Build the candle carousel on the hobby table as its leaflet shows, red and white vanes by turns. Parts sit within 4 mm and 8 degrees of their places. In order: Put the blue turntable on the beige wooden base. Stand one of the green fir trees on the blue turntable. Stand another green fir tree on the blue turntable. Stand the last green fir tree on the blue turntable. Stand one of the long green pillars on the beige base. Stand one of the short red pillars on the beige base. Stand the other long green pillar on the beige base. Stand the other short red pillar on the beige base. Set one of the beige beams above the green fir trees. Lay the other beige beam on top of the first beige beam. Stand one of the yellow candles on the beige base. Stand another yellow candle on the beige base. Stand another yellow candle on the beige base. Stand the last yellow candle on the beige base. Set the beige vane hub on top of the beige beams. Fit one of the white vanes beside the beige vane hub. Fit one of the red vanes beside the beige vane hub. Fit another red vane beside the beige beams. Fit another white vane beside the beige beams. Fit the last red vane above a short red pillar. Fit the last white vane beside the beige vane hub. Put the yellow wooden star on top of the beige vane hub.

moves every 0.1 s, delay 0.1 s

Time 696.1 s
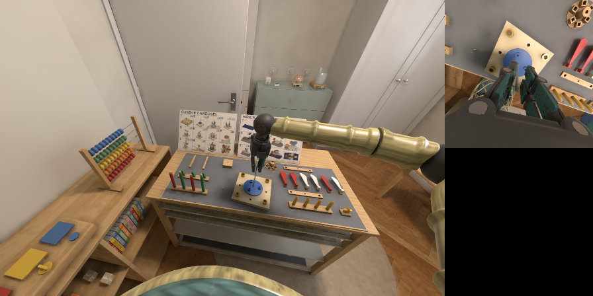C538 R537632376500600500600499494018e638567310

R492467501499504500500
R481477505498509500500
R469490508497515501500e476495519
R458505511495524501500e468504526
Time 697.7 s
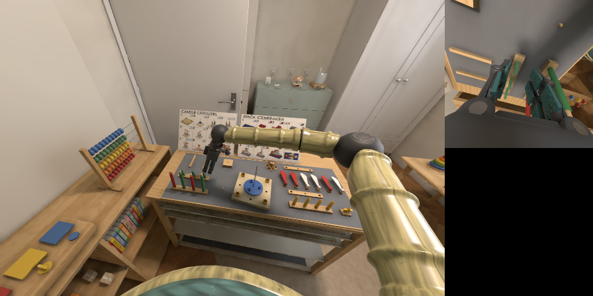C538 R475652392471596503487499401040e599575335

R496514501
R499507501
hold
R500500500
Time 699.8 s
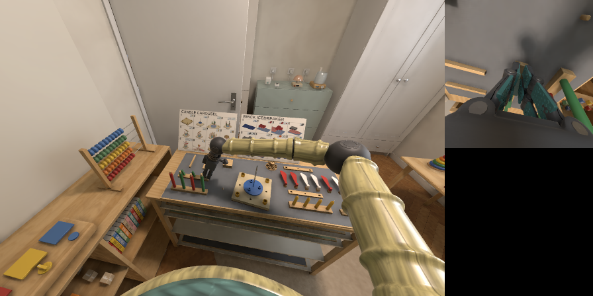C538 R473666392469595505484500401009e596583337

R513466499500496500500e515488494
R523462499500492500500e521486491
R533463499500489500500e527487488
R539464499499487500500e531489485
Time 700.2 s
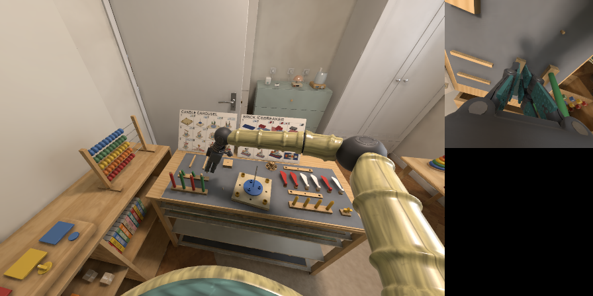C538 R481652392469595503492501400009e602577334

R542467498499485500500e529489485
R543470498499483500500
R545470499499481500500
R546471498500480499500
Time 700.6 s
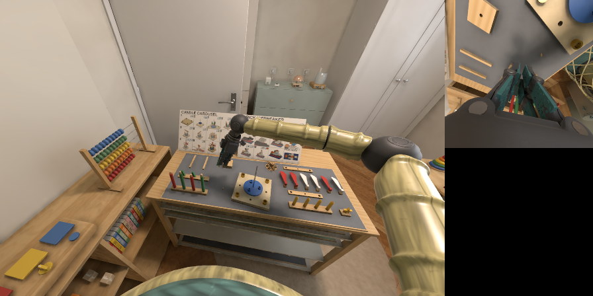C538 R499638392469595496515501401009e615574327

R546472496500480499500
R544471494499479500500
R544472492499478500500
R544472489499478499500
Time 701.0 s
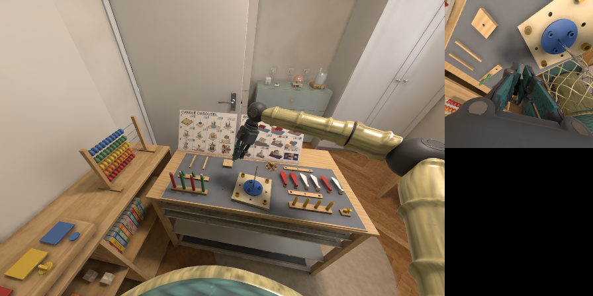C538 R519626390471595487544501410009e626570320

R543472486500478499500e519493484
R539473481500479499500e519493483
R534479478499481499500e518493483
R529490478499484499500e517497484
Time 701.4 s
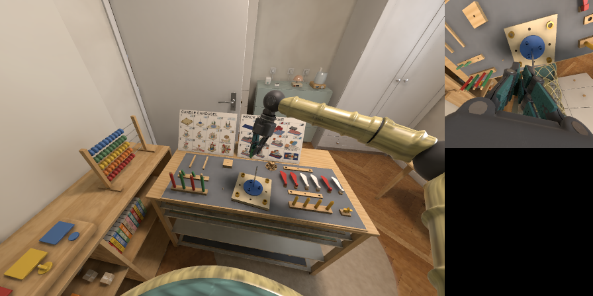C538 R536613383477595479570501428009e635566313

R524503480499486499500e516505486
R517521485499486500500
R511536491499486500500
R505548496499485499500
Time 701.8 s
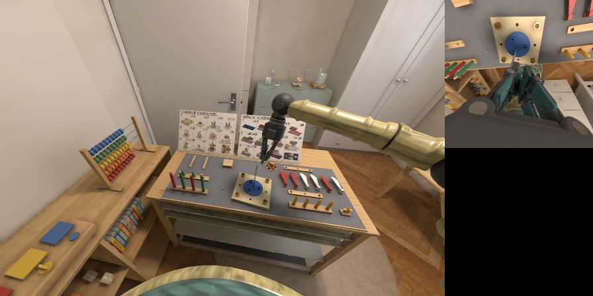C538 R546618376482595474584500445009e642568307

R501551499500485499500
R500550500501488500500
R501544500501491500500
R500537500500493500500
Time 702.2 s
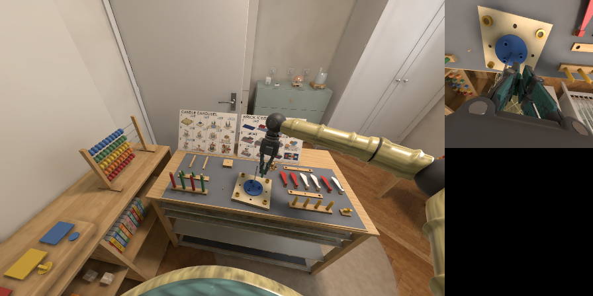C538 R547639375488595471593500463009e641578308

R499530500500495500500
R499521500
R500513500
R500506500
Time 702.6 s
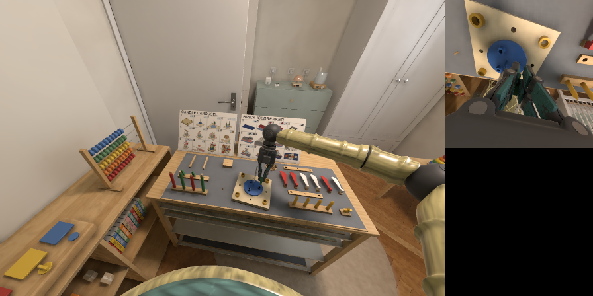C538 R547651375490595470595500468009e640584310

Re499505501
hold
hold
hold
hold
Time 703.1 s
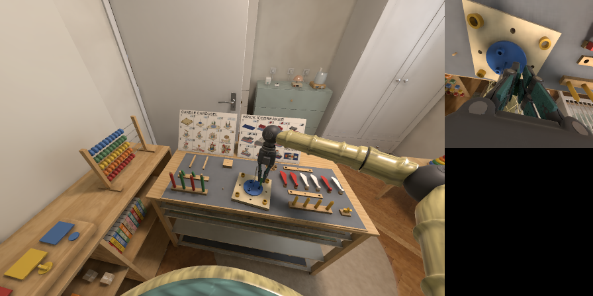C538 R547652375490595470595500468009e640585310

R500502500
R500506500
R499508500
R499509500
R500509500501499500500
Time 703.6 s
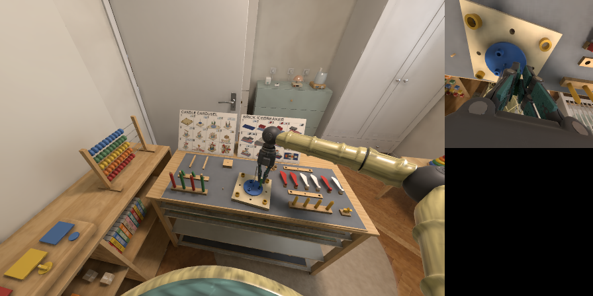C538 R547654375490595470595500468009e640586310

R500508500
R499507500
R499507500
Re500505500
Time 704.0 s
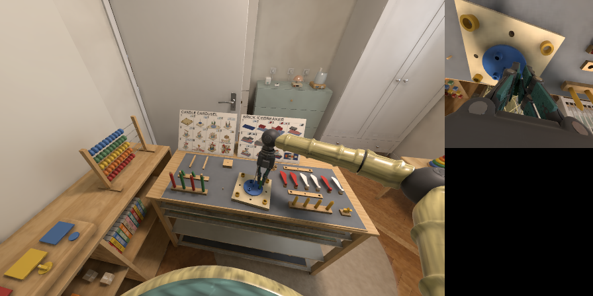C538 R547658375490595471595500469009e640587310

hold
hold
hold
hold
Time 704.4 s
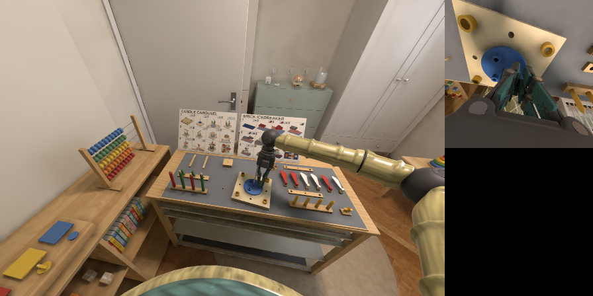C538 R547657375490595471595500469009e640588310

hold
R500500500500499499510
R499500500500499499507
R499500500500500500500
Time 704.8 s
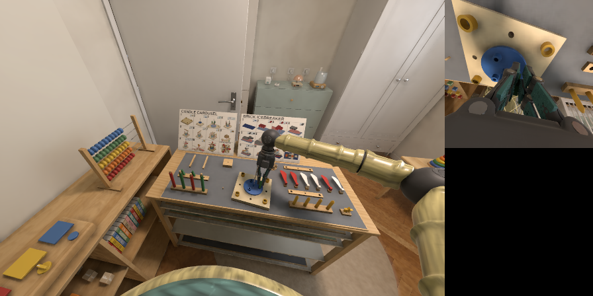C538 R547658375491595471595500470009e639587310

hold
R500498500
R500490500
R499479500
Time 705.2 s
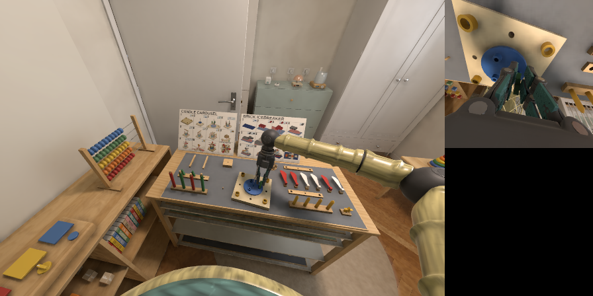C538 R547658375491595471595500470016e639587310

R499464499
R500453499500500500524
R500447500
R499447500e499478500
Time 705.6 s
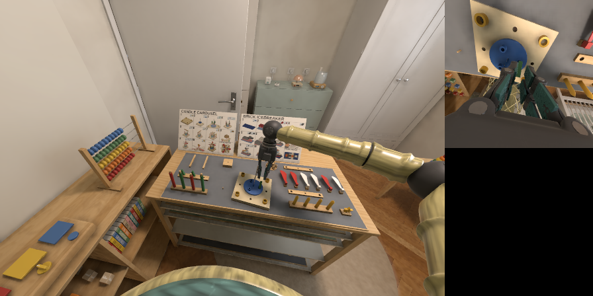C538 R547643375491595471595500469019e640580310

R499449500
R497453501
R489461502
R478471504
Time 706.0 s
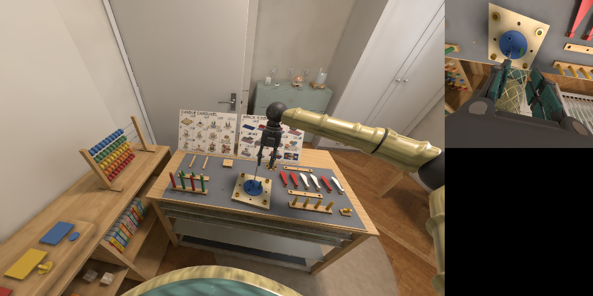C538 R546622375491595471595500469040e640571309

R466485508499501500500
R456497510499503500500
R452508511500509500500
R451515511500516500500e473508520
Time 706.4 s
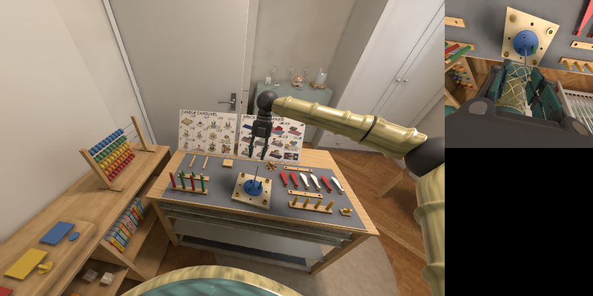C538 R533615378490595470595500468040e630566317

R451519510500521500500
R450522511501524501500
R450522512501528501500
R451522511501530501500
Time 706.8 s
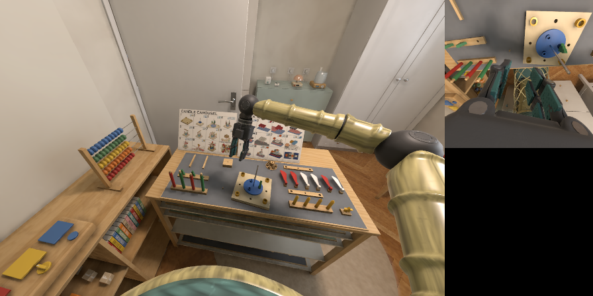C538 R511621383483595474582499442040e618567325

R451522511501532501500
R451522511500533501500
R452523511500532500500
R452523511501531500500e472505513
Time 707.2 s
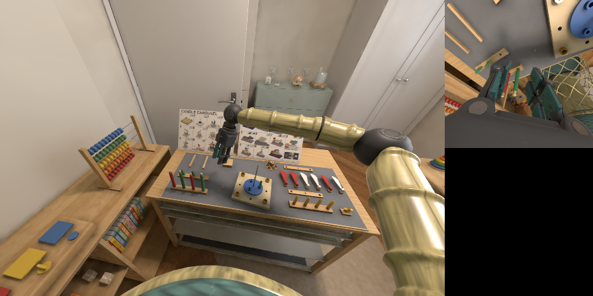C538 R490631388473595485547499412040e607569331

R453524512502530501500e470505513
R455527511501527501500
R459528509501523501500
R465529508501518501500
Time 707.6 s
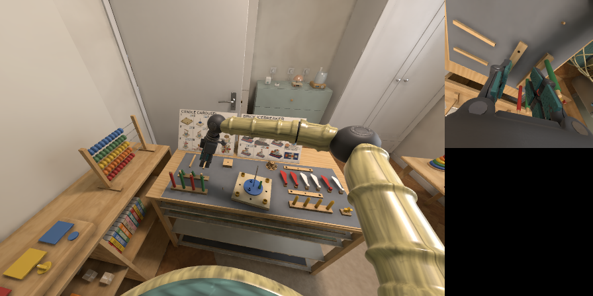C538 R470641392470595498506499400040e593571337

R475528506501513501500
R484525504501509500500
R492519503
R497513501
